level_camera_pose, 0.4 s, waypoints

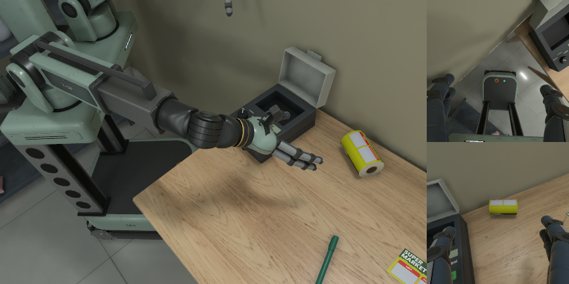R 93 631 507, 78 56 28, 29 6 -95, 126, tips 0 -75 146, 12 74 147, -12 74 147. L -33 504 951, 1 100 0, -9 0 -100, 126, tips 0 75 145, 12 -74 147, -12 -74 147. Camera 801, -13 76 63, 99 16 0
R523658377578556528529506405126t500500500i500500500m500500500 L492626488501600500491500400126t500500500i500500500m500500500

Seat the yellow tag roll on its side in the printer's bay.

R544672383569571514519501402126
